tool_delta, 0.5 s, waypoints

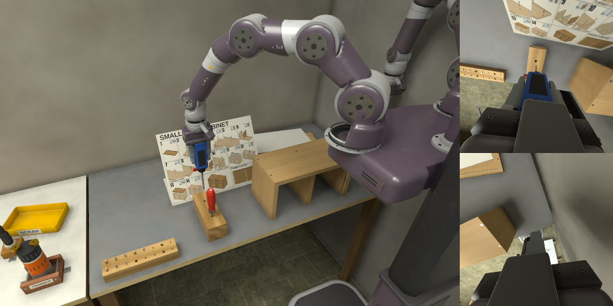R 612 536 1062, 0 100 -1, 99 0 17, 0. L -113 585 815, 1 100 0, 93 -1 38, 46. Base. Camera 1659, -1 57 82, 100 2 0

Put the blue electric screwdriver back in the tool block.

R500500500 L500500515500500500490 B500500500
